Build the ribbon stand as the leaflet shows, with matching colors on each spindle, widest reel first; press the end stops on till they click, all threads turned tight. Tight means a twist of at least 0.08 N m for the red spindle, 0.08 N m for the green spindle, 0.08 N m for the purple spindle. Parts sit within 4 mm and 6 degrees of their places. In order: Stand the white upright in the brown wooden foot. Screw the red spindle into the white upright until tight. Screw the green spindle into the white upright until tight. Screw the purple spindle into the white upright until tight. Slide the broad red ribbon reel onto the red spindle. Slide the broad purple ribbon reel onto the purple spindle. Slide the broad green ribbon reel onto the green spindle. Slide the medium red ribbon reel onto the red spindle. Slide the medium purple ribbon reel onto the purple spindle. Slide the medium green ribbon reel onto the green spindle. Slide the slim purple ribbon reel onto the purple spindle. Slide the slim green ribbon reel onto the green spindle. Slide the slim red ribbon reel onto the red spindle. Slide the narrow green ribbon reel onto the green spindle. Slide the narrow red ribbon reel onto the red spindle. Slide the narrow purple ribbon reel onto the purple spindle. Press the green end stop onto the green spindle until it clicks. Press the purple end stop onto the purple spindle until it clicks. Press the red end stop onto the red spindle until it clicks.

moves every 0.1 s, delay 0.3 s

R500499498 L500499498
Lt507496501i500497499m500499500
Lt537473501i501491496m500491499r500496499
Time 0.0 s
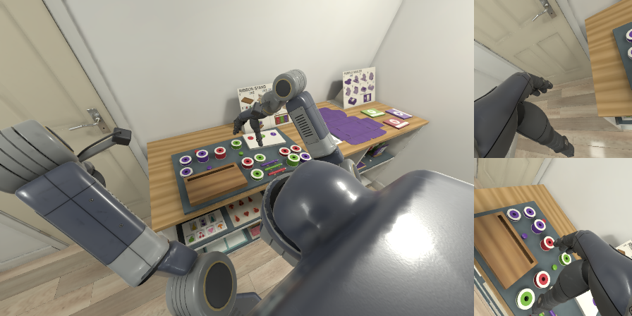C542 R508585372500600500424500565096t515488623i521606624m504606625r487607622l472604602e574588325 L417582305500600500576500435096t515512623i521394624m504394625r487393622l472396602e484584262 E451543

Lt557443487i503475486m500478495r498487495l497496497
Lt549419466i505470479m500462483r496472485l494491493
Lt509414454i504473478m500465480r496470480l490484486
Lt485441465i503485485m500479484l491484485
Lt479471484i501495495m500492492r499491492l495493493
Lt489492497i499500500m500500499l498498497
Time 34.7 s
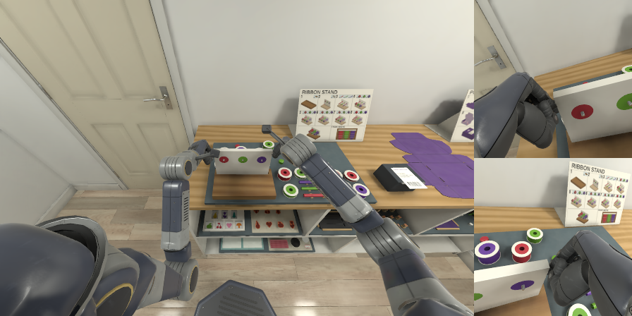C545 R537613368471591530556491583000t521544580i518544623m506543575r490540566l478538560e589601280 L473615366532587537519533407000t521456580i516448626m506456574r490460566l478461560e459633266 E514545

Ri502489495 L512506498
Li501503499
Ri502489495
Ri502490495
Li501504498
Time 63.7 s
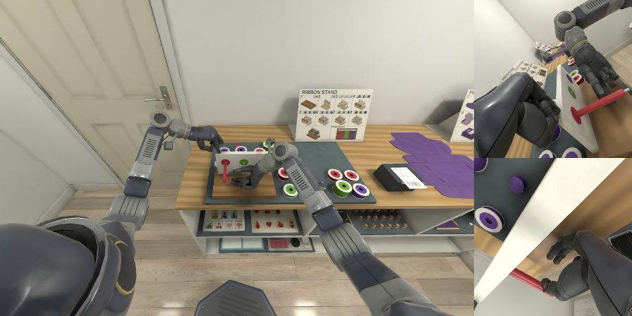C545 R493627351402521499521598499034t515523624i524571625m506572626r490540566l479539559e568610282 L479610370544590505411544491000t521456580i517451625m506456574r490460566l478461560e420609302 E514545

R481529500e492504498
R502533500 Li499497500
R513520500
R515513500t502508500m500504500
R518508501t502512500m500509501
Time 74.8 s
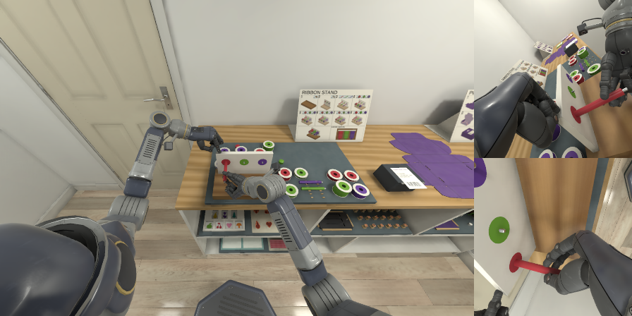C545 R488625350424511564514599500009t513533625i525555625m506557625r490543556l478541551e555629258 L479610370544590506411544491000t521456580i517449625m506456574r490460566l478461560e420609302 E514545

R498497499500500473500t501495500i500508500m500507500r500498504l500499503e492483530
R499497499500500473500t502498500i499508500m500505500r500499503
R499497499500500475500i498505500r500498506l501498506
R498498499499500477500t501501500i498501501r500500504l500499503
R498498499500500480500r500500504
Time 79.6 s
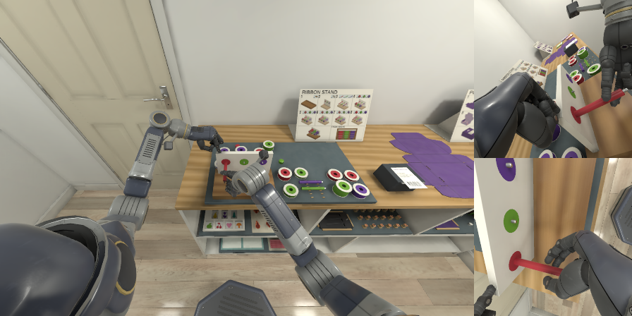C545 R487624349432537563548588500021t513528624i525563625m506564625r490541558l478540552e551623270 L479610370544590505411544491000t521456580i517450625m506456574r490460566l478461560e420608302 E514545

R499498499500500484500r500500502
R500499500500500491500r500500502
Rr500500502l500500501
R501500500r500500502
hold
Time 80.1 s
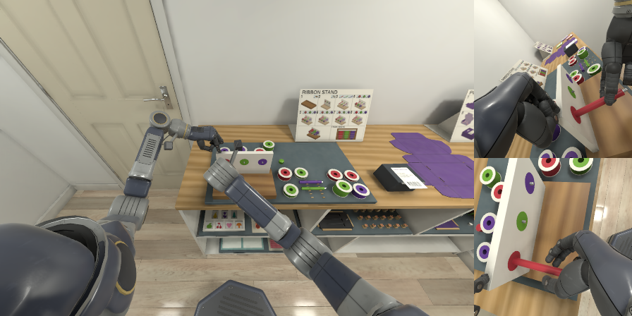C545 R487623348453561564580560501021t515529624i524565625m506564625r490540564l479539559e544614280 L479610370544590505411544491000t521456580i517449625m506456574r490460566l478461560e421608302 E514545

Rt500503500i500496500m500496500
Rt500504500m500495500
R500501501t500504500i500495500m500495500
Rt500504500i500495500m500495500
R501500501t500503500i500495500m500495500
R501500502t500499500i499500500m500495500
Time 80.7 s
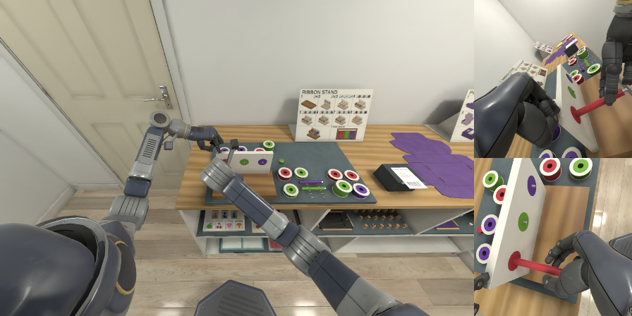C545 R487623349454562564581559501016t515531624i524562625m506561625r490540566l478539560e544614280 L479610370544590505411544491000t521456580i517449625m506456574r490460566l478461560e421609302 E514545

R500500502t501506498i499497498m500497498e502497503
R500500502t502518494i498491497m499493496r500501498l501501498
R501499502500500501500t504527489i498486495m499489493r500500497
R502500501500500507500t503521492i498488496m499491495r500500497l501500497
R502501501500500514500t503523491i497487495m500490495r500500497l500500497
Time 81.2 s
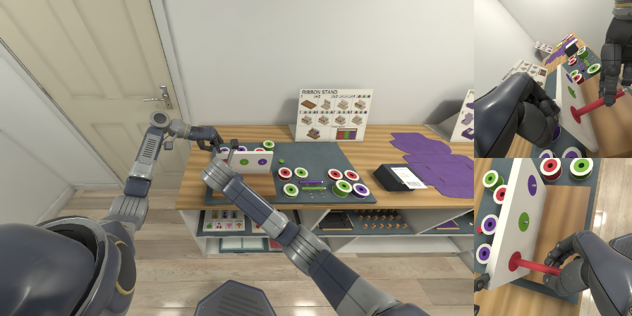C545 R487624349454562564581559501010t515533624i524559625m506556626r490540566l478539560e544613281 L479610370544590505411544491000t521456580i517449625m506456574r490460566l478461560e420609302 E514545

R503502501500500521500t504526489i497485494m499489494r500500497
R503503501500500526500t505529486i497484493m499487493r500500497l500500498
R503503500500500528500t506526488i498487494m499489494r500500497l501501498
R503503500500500529500t507527488i497488495m500490495l501501498
R502504500500499529500r500501497l500501498
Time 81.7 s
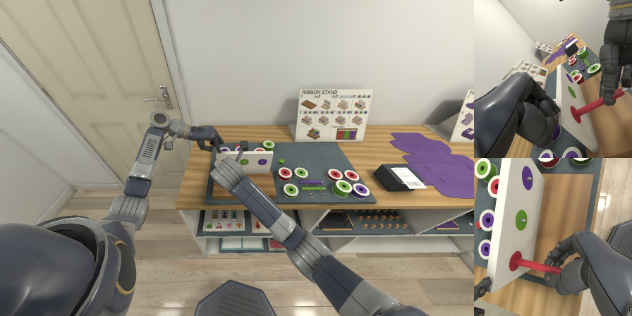C545 R487624350443552564568573500006t513535624i523557625m506556624r490540561l479540555e547617277 L479610370544590506411544491000t521456580i517449625m506456574r490460566l478461560e421609302 E514545

R503503500501499527500t508530486i497487495m500490494l500500498
R503503500501500525500i498485494m500491495l500501498
R505503500500500522500i498484494m500493496r499501499l500501499
R506502500500500514500t507527487i497483493m500494497
hold
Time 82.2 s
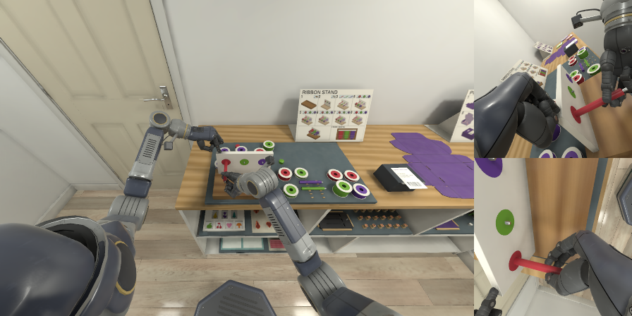C545 R486624350424513563517599500003t512537623i523558625m505552623r490541557l479541552e554629258 L479610370544590505411544491000t521456580i517449625m506456574r490460566l478461560e421609302 E514545

Rt508527487r500502499
Li500501499
Rt506521492i496487495m500496498r500501500
R506499501500500496500t502508498i498496499m500499500r500499500e504498505 Li500501499
R506499501500500491500t500499500i500501500m500501500 Li500501499
R505498500501500486500t500498500i501502500m500502500r500499500 Li500501499
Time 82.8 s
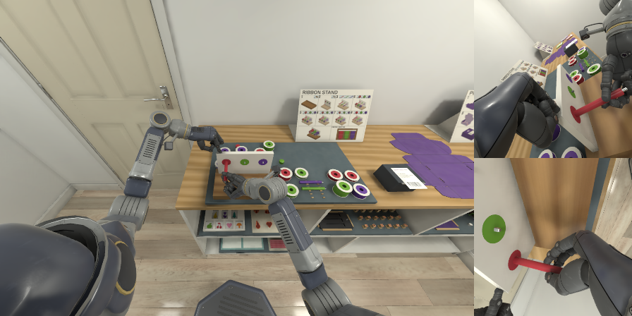C545 R487624349423500563500600499003t513537623i525558625m506552623r490543556l478542551e555630254 L479610370544590505411544491000t521456580i517448626m506456574r490460566l478461560e421609302 E514545

R504498500501500481500t500497499i501503499m500503499
R503497499500500476500t500497499i500503499m500502498
R501497499500500473500t502495500i499505500m500507499r500499504l501498502
R499497499500500473500t502495501i499503501m500508500l501498506
R498497499500501473500t502497501i499501501m500507501r500499507
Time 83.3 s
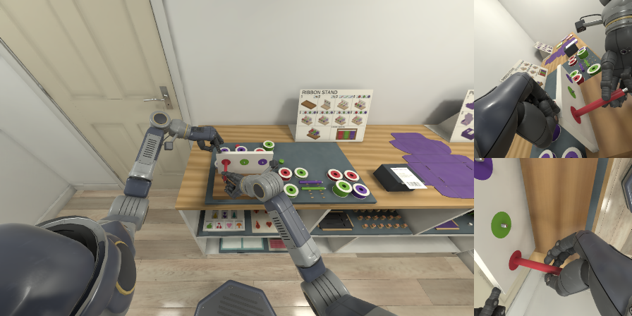C545 R487624349425518563524597501011t512533623i525561625m506557624r490542556l478542551e554627263 L479610370544590506411544491000t521456580i517450625m506456574r490460566l478461560e421609302 E514545

R498497499500501474500m500502501
R498497499499500476500r500500504l500500502e487480525 Li499499500
R498498499499500480500m500499501r500500502l500500502
R499498500500500484500r500500502
R500499500500500491500l500500501
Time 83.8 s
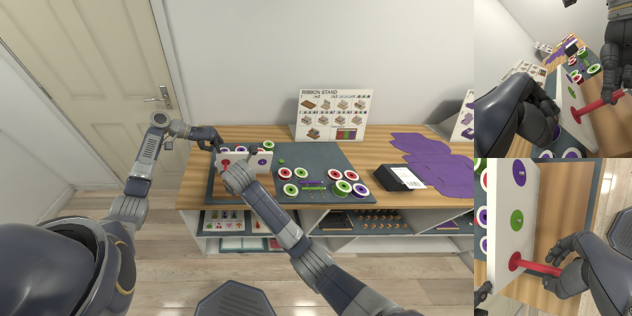C545 R487624349441549564565576501022t514528624i524565626m506566624r490540563l479540557e548619275 L479610370544590505411544491000t521456580i517450625m506456574r490460566l478461560e420609302 E514545

hold
hold
hold
Rt500504501i500494500m500495500 Li499499500
R500501501
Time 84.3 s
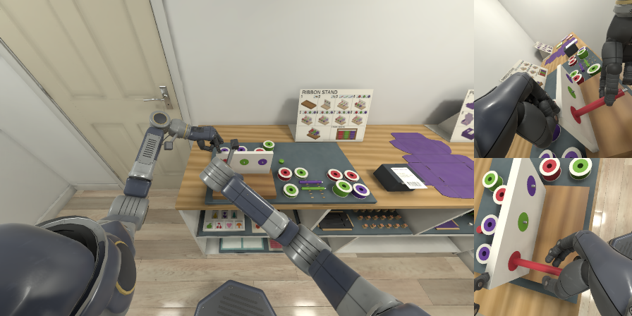C545 R487623349454562564581559501022t515528624i524565626m506565625r490540566l479539559e544613281 L479610370544590505411544491000t521456580i517449625m506456574r490460566l478461560e421609302 E514545

Rt500505500i500494500m500494500
R501500501t500506500i499496500m500494500
R501499502t500506500i499499500m500494500
Rt500501499i499497499m500499499
R500500502t502513495i499491497m499494496r500500499
R500500502500500501500t504524490i498486495m499489494r500500497l500500497
